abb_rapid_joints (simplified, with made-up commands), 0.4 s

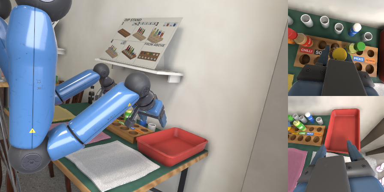R joints 20 -7 139 26 -88 -25, 484 -257 159, 74 20 -64, 26 -97 0, 70. L joints -19 15 109 -12 -88 15, 607 84 112, 61 1 -79, 0 -100 -1, 42. Torso joints 637. Base. Camera -108 -700 384, 74 64 -19, 67 -73 15
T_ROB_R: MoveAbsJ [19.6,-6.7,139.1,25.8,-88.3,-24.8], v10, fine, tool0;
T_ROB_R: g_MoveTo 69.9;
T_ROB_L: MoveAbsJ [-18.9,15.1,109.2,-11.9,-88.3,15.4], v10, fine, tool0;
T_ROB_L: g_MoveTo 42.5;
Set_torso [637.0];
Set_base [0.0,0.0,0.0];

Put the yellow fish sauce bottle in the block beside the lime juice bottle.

T_ROB_R: MoveAbsJ [19.6,-6.8,139.2,25.9,-88.3,-24.8], v10, fine, tool0;
T_ROB_L: MoveAbsJ [-17.7,18.4,101.7,-11.2,-83.8,15.2], v100, fine, tool0;
T_ROB_L: g_MoveTo 38.0;
Set_base [0.1,0.0,0.0];
